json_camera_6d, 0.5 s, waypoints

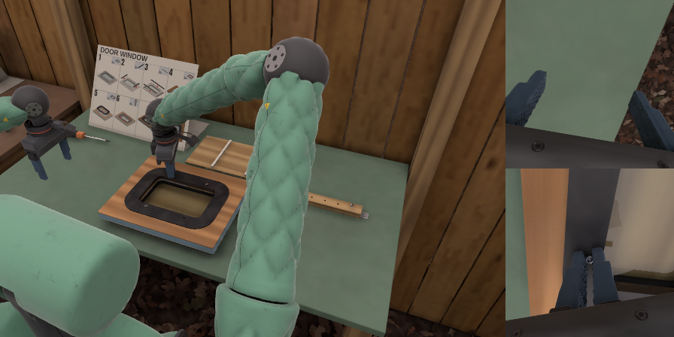R -249 11 1238, -1 76 64, 0 64 -76, 8. L -574 -9 1175, -1 77 64, -36 59 -72, 88. Base. Camera 870, 1 -77 -64
{"right": {"position": [-0.249, 0.011, 1.238], "rotation": [1.000, 0.005, 0.002, -0.002, 0.645, -0.764], "gripper": 0.008}, "left": {"position": [-0.574, -0.009, 1.175], "rotation": [0.934, 0.232, -0.272, -0.358, 0.593, -0.721], "gripper": 0.088}, "base": [0.000, 0.000, 0.000]}

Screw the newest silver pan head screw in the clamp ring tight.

{"right": {"position": [-0.249, 0.010, 1.236], "rotation": [0.987, 0.106, -0.121, -0.161, 0.635, -0.756], "gripper": 0.023}, "left": {"position": [-0.574, -0.009, 1.174], "rotation": [0.938, 0.226, -0.263, -0.347, 0.600, -0.721], "gripper": 0.088}, "base": [0.000, 0.000, -0.001]}
